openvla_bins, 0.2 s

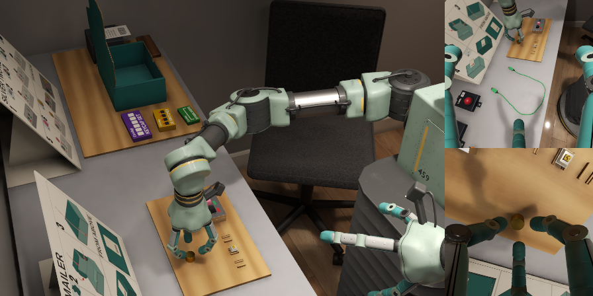R -70 219 1297, -1 78 63, 28 61 -74, 34, tips 0 -25 146, 21 12 147, -22 13 147. L 222 156 915, -60 7 79, 55 -69 48, 142, tips 0 82 147, 71 -41 147, -71 -41 147. Base. Camera 1040, 0 -78 -63

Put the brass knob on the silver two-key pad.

127 133 133 128 128 128 61 128 128 128 128 128 128 128 128 128 128 128 128 128 128 128 255 128 128 128 128 128 128 128 128 128 128 128 128
